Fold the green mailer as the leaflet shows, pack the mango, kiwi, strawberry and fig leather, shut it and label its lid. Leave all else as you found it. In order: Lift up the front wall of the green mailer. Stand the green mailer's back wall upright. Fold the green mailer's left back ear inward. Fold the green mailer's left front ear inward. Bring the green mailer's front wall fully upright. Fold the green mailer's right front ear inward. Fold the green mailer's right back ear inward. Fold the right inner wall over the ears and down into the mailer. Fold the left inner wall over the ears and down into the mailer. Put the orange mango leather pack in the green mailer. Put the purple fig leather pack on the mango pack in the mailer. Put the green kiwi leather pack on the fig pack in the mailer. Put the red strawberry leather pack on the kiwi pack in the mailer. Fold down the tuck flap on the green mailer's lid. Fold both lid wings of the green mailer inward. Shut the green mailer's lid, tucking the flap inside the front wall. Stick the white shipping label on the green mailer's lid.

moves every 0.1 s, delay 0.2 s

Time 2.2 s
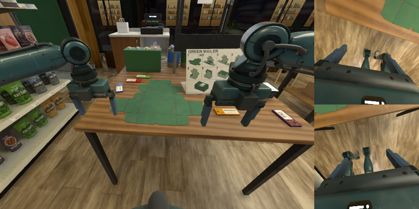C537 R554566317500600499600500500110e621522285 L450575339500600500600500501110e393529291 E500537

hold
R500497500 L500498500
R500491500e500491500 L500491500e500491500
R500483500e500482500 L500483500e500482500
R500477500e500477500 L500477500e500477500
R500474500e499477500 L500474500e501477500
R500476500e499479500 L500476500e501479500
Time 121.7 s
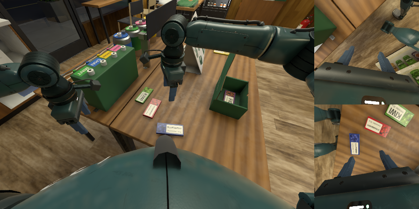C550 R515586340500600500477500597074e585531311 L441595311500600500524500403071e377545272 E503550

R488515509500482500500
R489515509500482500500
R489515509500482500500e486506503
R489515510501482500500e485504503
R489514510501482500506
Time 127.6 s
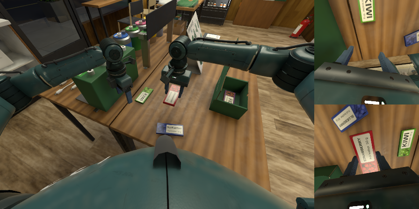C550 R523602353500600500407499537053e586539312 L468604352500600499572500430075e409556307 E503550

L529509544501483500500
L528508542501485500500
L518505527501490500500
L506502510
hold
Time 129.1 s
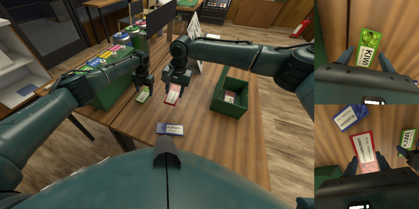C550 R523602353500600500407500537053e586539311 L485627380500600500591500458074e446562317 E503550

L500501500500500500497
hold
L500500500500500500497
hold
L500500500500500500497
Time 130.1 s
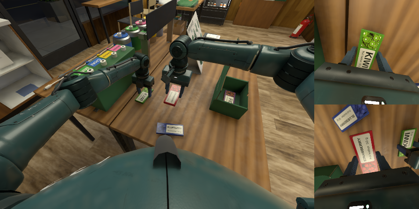C550 R523602353500600500407500537053e586539311 L485629380500600500591500458059e446562316 E503550

L500500500500500500497
hold
L500500500500500500497
hold
L500500500500500500497
hold
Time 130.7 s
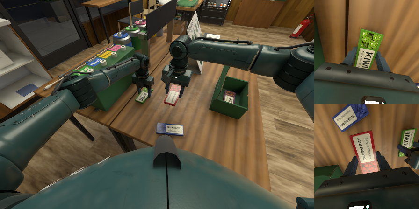C550 R523602353500600500407500537053e586539311 L485629380500600500591500458054e447562316 E503550

hold
R500493500 L494479491e476492501
R500483500 L488458482
R499466499 L483451476
R500452499 L482456473
R501445500e498472499 L479464469
R500446500e498471497 L476472464500500500500
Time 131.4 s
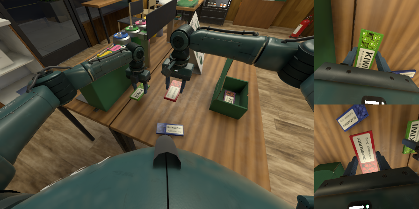C550 R523592353500600500407500537053e586536311 L480613372500600500591500458054e433558316 E503550

R499445500e495472497 L472480459
R500446499e493473497 L471486456
R500445499 L470490454
R500450500 L469492453
R500468500 L468492452
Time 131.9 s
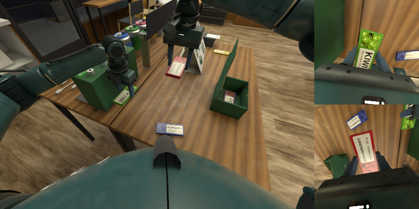C550 R524562353500600500407500537053e585521310 L467602351500600501591500458054e409556307 E503550

L469492452e463490467
L469491453
L469492453
R500500500 L469492451
L471492455499500501500
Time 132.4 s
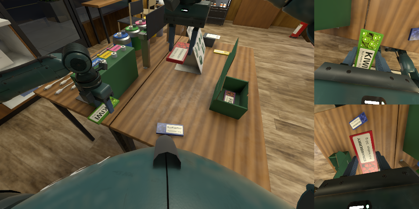C550 R523551353500600500407500537053e582515309 L451597326501600501591500458054e388553289 E503550

L482495472
L494498490
hold
L500500500
hold
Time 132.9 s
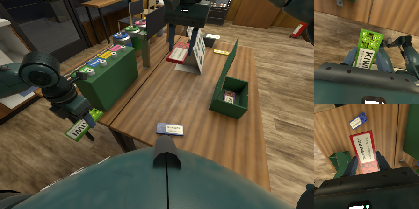C550 R523551353500600500407500537053e582515309 L441595311500600500591500458054e377547272 E503550

B499498500
B496494499
B494489498
B492484497
B489481496
B487477495
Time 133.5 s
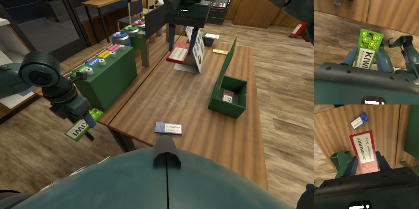C550 R523551353500600500407500537053e582515309 L441595311500600500591500458054e377547272 E503550

B485474494
B484471494
B483468494
B481466493
B480464492
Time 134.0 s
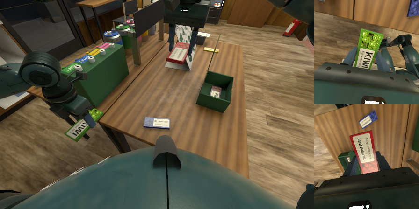C550 R523551353500600500407500537053e582515309 L441595311500600500591500458054e377547272 E503550

B479463492
B479462493
B479462493
B479463492
B479464492
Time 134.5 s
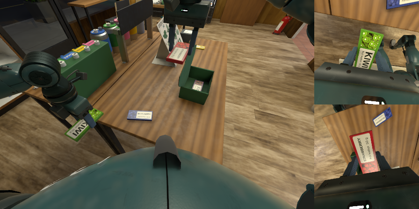C550 R523551353500600500407500537053e582515309 L441595311500600500591500458054e377547272 E503550

B480465493
B482467494
B483470494
B485472494
B486475495
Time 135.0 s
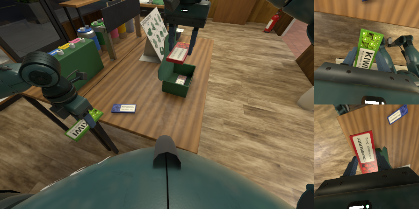C550 R523551353500600500407500537053e582515309 L441595311500600500591500458054e377547273 E503550

B488479496
B490483496
B493487497
B495491498
B498495499
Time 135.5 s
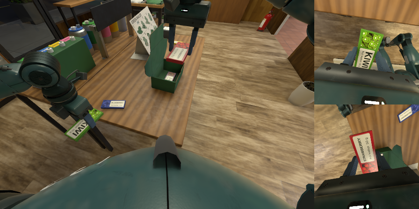C550 R523551353500600500407500537053e582515309 L441595311500600500591500458054e377547272 E503550

B499498501
B500498505
B499495509
B499492513
B498489518
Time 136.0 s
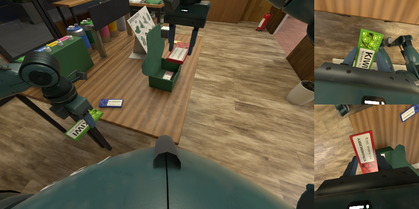C550 R523551353500600500407500537053e582515309 L441595311500600500591500458054e377547272 E503550

B498486523
B497483527
B497481531
B497479534
B497477538
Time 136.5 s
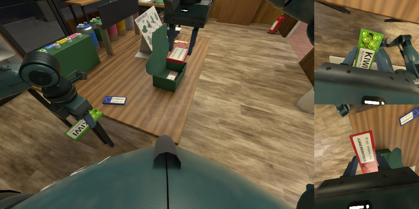C550 R523551353500600500407500537053e582515310 L441595311500600500591500458054e378547271 E503550

B497474542
B496472546
B496471548
B496469551
B496467555
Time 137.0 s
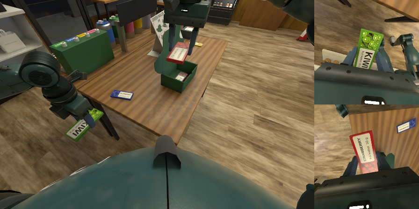C550 R523551353500600500407500537053e582515310 L441595311500600500591500458054e378547270 E503550

B496465557
B496464559
B496463561
B495462563
B495461564
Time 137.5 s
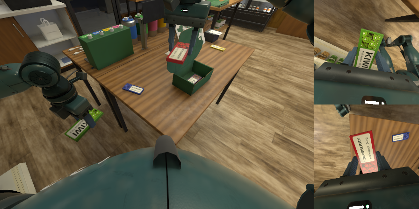C550 R523551353500600500407500537053e582515309 L441595311500600500591500458054e377547272 E503550

B496460565
B496460565
B495460566
B495460566
B496460566
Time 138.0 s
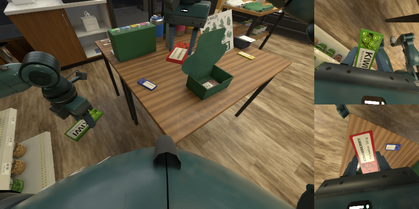C550 R523551353500600500407500537053e582515309 L441595311500600500591500458054e377547272 E503550

B496461565
B496461564
B495461563
B495462562
B496463560
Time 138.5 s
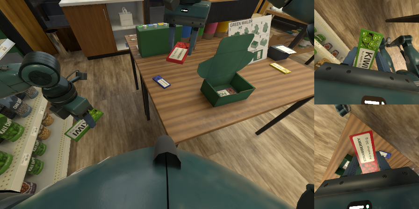C550 R523551353500600500407500537053e582515309 L441595311500600500591500458054e377547272 E503550

B496465558
B496466557
B496468554
B496469551
B496471547
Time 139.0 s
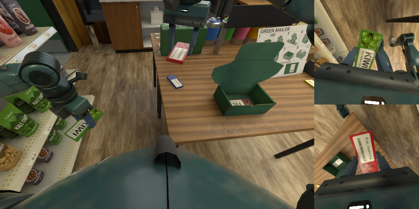C550 R523551353500600500407500537053e582515310 L441595311500600500591500458054e378547269 E503550

B496473544
B497475541
B497478537
B497480533
B497482530
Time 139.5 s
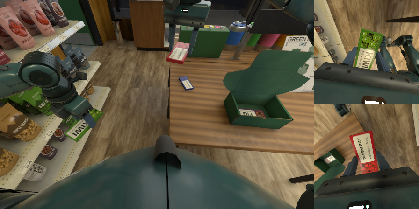C550 R523551353500600500407500537053e582515310 L441595311500600500591500458054e378547270 E503550

B498484525
B498487521
B498490517
B499493513
B500496508
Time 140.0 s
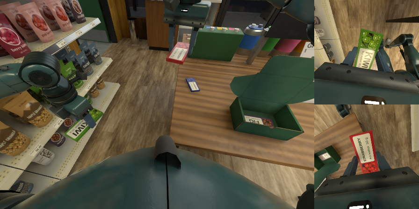C550 R523551353500600500407500537053e582515309 L441595311500600500591500458054e377547272 E503550

B500498503
B500498500
B500496499
B500492498
B501488497
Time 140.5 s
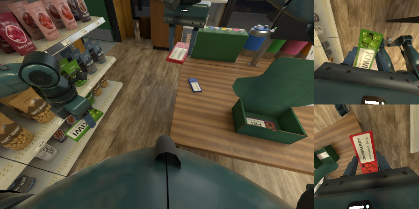C550 R523551353500600500407500537053e582515309 L441595311500600500591500458054e377547272 E503550

B502485497
B502482497
B502478496
B502475495
B502473495
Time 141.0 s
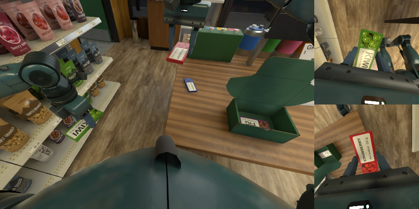C550 R523551353500600500407500537053e582515309 L441595311500600500591500458054e377547272 E503550

B502471495
B502469494
B503467493
B503465493
B503463493
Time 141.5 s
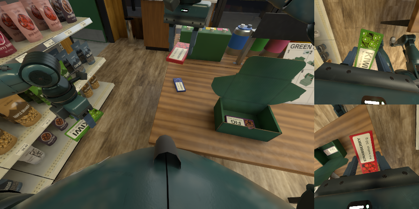C550 R523551353500600500407500537053e582515309 L441595311500600500591500458054e377547272 E503550

B503462493
B503462492
B503461492
B503461492
B503461493
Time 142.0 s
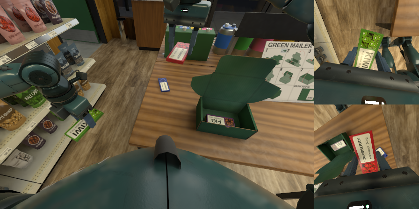C550 R523551353500600500407500537053e582515309 L441595311500600500591500458054e377547272 E503550

B503462493
B504462493
B503463492
B503465493
B503467493
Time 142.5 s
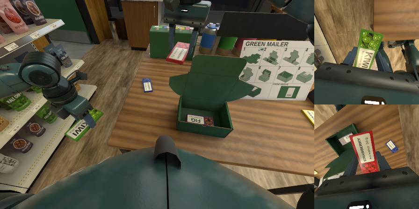C550 R523551353500600500407500537053e582515309 L441595311500600500591500458054e377547272 E503550

B503469494
B502471494
B502473495
B502475495
B502478496
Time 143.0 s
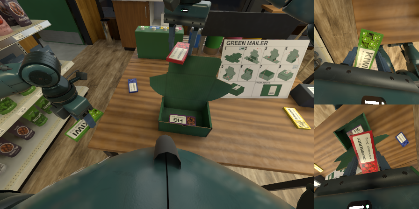C550 R523551353500600500407500537053e582515309 L441595311500600500591500458054e377547272 E503550

B502482497
B501485497
B501488497
B501492498
B501495499
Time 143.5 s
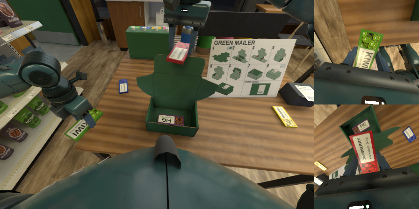C550 R523551353500600500407500537053e582515309 L441595311500600500591500458054e377547272 E503550

hold
hold
hold
R508501494500508500500 L515501504500508500500
R517503487500516500500 L531503508500516500500
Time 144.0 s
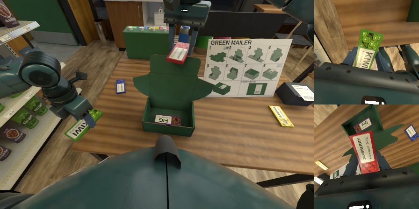C550 R523551353500600500407500537053e582515309 L441595311500600500591500458054e377547272 E503550

R522503485500519500500 L539503510500519500500
R520503485500519500500 L538503510500518500500
R519502484499519500500 L536503510500518500500
R520503484499519500500 L536503510500519500500
R520503484500519500500e523499487 L538503510500519499500
